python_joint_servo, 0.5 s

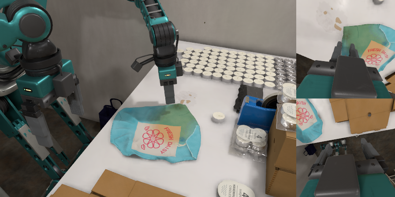R joints 88 60 -81 112 -93 94 -129, 433 -265 176, 9 -1 -100, 0 -100 1, 94. L joints 84 19 -99 73 79 -76 80, 551 93 46, 13 6 -99, 39 -92 0, 28. Torso joints 104. Camera 747 -584 527, -30 76 -57, 93 37 1
right.servo_j([1.533, 1.054, -1.420, 1.952, -1.616, 1.636, -2.249])
right.gripper.move(0.094)
left.servo_j([1.459, 0.326, -1.731, 1.268, 1.382, -1.326, 1.395])
left.gripper.move(0.028)
torso.move(0.104)

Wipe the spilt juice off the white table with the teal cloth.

left.servo_j([1.438, 0.312, -1.736, 1.244, 1.369, -1.308, 1.389])
